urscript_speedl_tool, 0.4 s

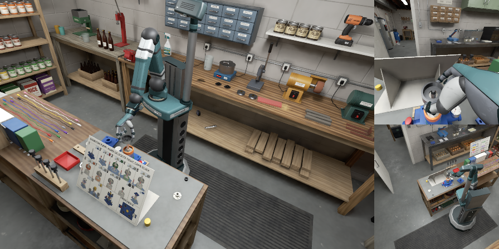R -268 775 835, 32 78 -54, -86 0 -51, 34, tips 15 13 124, 15 81 125, 7 44 63. Base. Camera 1008, 6 61 79, 100 -9 0

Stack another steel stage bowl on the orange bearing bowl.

speedl(in_tool([-0.083, -0.001, 0.102, 0.00, 0.00, 0.00]), a=5)
rq_move(205)
set_thumb([0.000, 0.000, 0.000])
set_index([0.000, 0.000, 0.000])
set_middle([0.000, 0.000, 0.000])
set_base([0.000, 0.000, 0.000])
